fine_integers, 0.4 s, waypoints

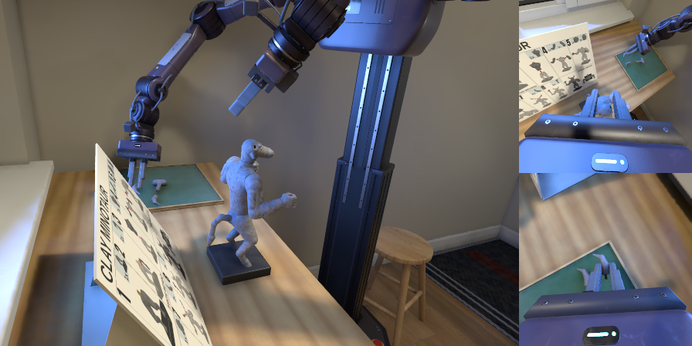R 484 -440 65, 39 30 -87, 61 -79 0, 14. L 512 -49 359, 14 -60 -78, -89 -43 17, 27. Base. Camera 1006 368 474, -76 -55 -36, -61 79 8
48399,-43957,6453,-27388,-9280,-7190,1414,51249,-4891,35876,22296,-13141,6174,2708,0,0,0

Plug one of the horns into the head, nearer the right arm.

48834,-41963,8311,-26372,-9865,-7799,0,51369,-4885,35974,23926,-8266,4585,2708,-18,-2,-1
